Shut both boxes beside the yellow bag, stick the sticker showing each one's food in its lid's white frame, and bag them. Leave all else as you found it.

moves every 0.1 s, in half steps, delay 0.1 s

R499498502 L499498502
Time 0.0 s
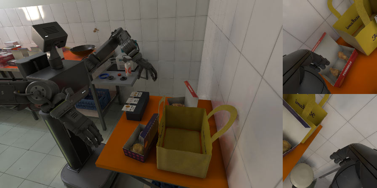C532 R448596340500600500593500463081t513490603i518589604m503590605r489590602l476588586e351543341 L501596446500600500407500537081t513510603i518411604m503410605r489410602l476412586e460551528

R499496502 L499496502
R499488502e503490500 L499490502e501490498
R497478500e503480500 L497480500e501480498
R497466500e503466500 L496466502e501466498
R496456502e503456500 L496456502e501458498
R498446503e502448501 L498444503e501450498
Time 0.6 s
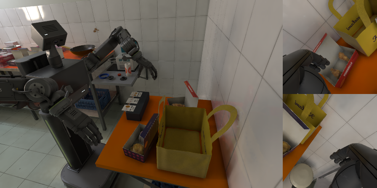C532 R448593340500600500593500463081t513490603i518589604m503590605r489590602l476588586e351540341 L501593446500600500407500537081t513510603i518411604m503410605r489410602l476412586e460548528

R498436503e502444501 L499436502e500446497
R499434502e502444501 L499434502e500444497
R499438502e502446501 L499440502e500446497
R499448502e503448500 L499448502e501450498
R499450502e503448500 L499450502e501450498
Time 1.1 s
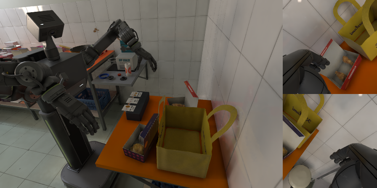C532 R448579340500600500593500463081t513490603i518589604m503590605r489590602l476588586e351527342 L501579446500600500407500537081t513510603i518411604m503410605r489410602l476412586e459535528

R499448502e503448500 L499448502e501448498
R497448500e503448500 L499448502e501448498
R496446502e503448500 L497446500e501448498
R496448502e503448500 L496448502e501450498
R499448502e503448500 L496448502e501450498
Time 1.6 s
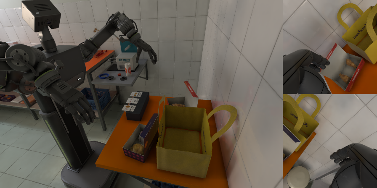C532 R448569340500600500593500463081t513490603i518589604m503590605r489590602l476588586e351518342 L502570446500600500407500537081t513510603i518411604m503410605r489410602l476412586e459526528

R499446502e503448500 L498446503e501450498
R499448502e503448500 L499448502e501450498
R498450503e503448500 L499450502e501450498
R498448503e503448500 L499450502e501450498
R497446500e503448500 L499448502e501448498
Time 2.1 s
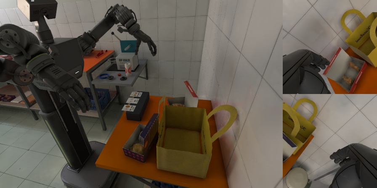C532 R448557340500600500593500463081t513490603i518589604m503590605r489590602l476588586e351505342 L501558446500600500407500537081t513510603i518411604m503410605r489410602l476412586e459513528

R497446500e503446500 L499446502e501448498
R497446500e503446500 L499444502e501446498
R498446503e503446500 L496444502e501446498
R498446503e503446500 L496446502e501448498
R498446503e503446500 L496448502e501448498
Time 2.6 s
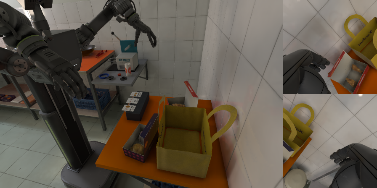C532 R448546340500600500593500463081t513490603i518589604m503590605r489590602l476588586e351494342 L501546446500600500407500537081t513510603i518411604m503410605r489410602l476412586e459502528

R499446502e503446500 L499448502e501448498
R499448502e503446500 L499450502e501448498
R499456502e504448498 L499456502e503450500
R497468500e504458498 L498466503e503460500
R497480500e504472498 L498480503e503476500
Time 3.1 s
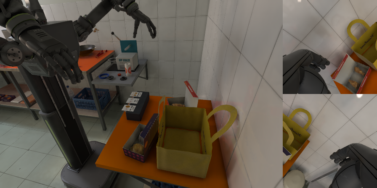C532 R448536340500600500593500463081t513490603i518589604m503590605r489590602l476588586e351485342 L501537446500600500407500537081t513510603i518411604m503410605r489410602l476412586e460493528

hold
hold
hold
B500500501
B500503507
B499508520
